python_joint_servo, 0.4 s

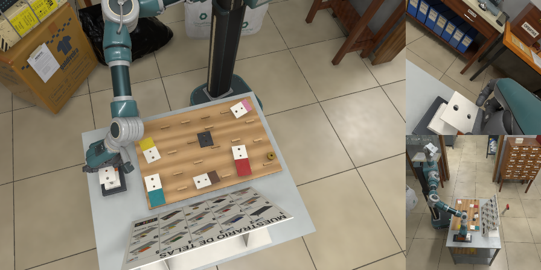R joints 48 96 -76 74 -121 64 -78, 302 -759 82, 2 -4 -100, -27 -96 3, 28, tips 17 18 107, 17 77 108, 6 45 63, -10 43 56, -22 42 51. Torso joints 677. Base. Camera 694 -665 946, -35 25 -90, 53 85 3
arm.servo_j([0.830, 1.667, -1.318, 1.289, -2.120, 1.120, -1.362])
arm.gripper.move(0.028)
arm.move_thumb(0.017, 0.018, 0.107)
arm.move_index(0.017, 0.077, 0.108)
arm.move_middle(0.006, 0.045, 0.063)
arm.move_ring(-0.010, 0.043, 0.056)
arm.move_little(-0.022, 0.042, 0.051)
torso.move(0.677)
base.move(0.000, 0.000, 0.000)

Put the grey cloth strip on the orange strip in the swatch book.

arm.servo_j([0.834, 1.650, -1.313, 1.246, -2.071, 1.123, -1.422])
arm.gripper.move(0.013)
arm.move_thumb(0.016, 0.029, 0.104)
arm.move_index(0.018, 0.065, 0.104)
arm.move_ring(-0.011, 0.043, 0.056)
